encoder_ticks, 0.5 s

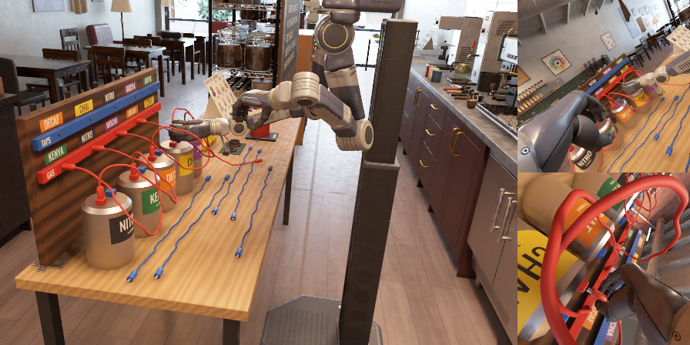R joints -13 13 -10 59 1 14 -87, 629 -35 247, 96 -26 -7, 25 97 -2, 11, tips 16 34 124, 21 60 125, 4 59 126, -13 54 122, -28 56 109. L joints 4 -16 61 129 83 -101 -57, 294 269 398, 37 -30 -88, -78 41 -47, 27, tips 15 -26 124, 21 -67 125, 4 -68 125, -12 -68 122, -27 -70 109. Torso joints 826. Base. Camera 87 1467 734, 13 -92 -37, -99 -16 4
1906,2201,1929,2723,2060,2202,1057,11,16,34,124,21,60,125,4,59,126,-13,54,122,-28,56,109,2096,1865,2738,3511,2997,904,1403,27,15,-26,124,21,-67,125,4,-68,125,-12,-68,122,-27,-70,109,826,0,0,2048

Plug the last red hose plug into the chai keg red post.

1907,2208,1926,2687,2061,2236,1069,0,18,61,112,20,44,119,4,50,122,-13,53,122,-28,56,109,2095,1866,2737,3511,2995,905,1404,27,15,-26,124,21,-67,125,4,-67,125,-12,-69,122,-27,-70,110,826,0,0,2048
